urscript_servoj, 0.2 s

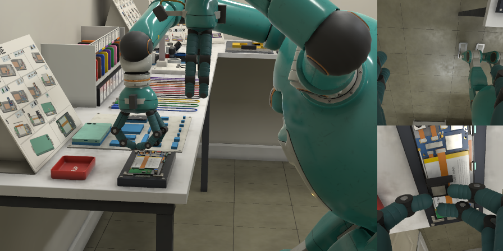R joints 136 27 -96 82 -68 72 86, 473 105 818, -5 5 -100, -99 12 5, 10, tips 0 -17 131, 12 16 131, -12 3 129. L joints 133 117 -63 122 -55 115 -47, 321 383 1038, 0 0 -100, 0 -100 0, 126, tips 0 75 145, 12 -74 147, -12 -74 147. Torso joints 338. Base. Camera 250 1468 1251, 8 -96 -26, -100 -9 2
servoj([2.3669, 0.4649, -1.6759, 1.4373, -1.1795, 1.2513, 1.4988]) # right
rq_move(235) # right
set_thumb([0.000, -0.017, 0.131]) # right
set_index([0.012, 0.016, 0.131]) # right
set_middle([-0.012, 0.003, 0.129]) # right
servoj([2.3169, 2.0487, -1.1072, 2.1259, -0.9648, 2.0049, -0.8215]) # left
rq_move(0) # left
set_thumb([0.000, 0.075, 0.145]) # left
set_index([0.012, -0.074, 0.147]) # left
set_middle([-0.012, -0.074, 0.147]) # left
set_torso([0.338])
set_base([0.000, 0.000, 0.0000])

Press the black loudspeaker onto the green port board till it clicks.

servoj([2.3704, 0.2984, -1.6686, 1.2397, -1.1678, 1.3031, 1.4777]) # right
rq_move(255) # right
set_thumb([0.000, -0.014, 0.130]) # right
set_index([0.012, 0.011, 0.129]) # right
servoj([2.3177, 2.0485, -1.1062, 2.1257, -0.9633, 2.0047, -0.8203]) # left
set_base([0.000, 0.000, -0.0001])
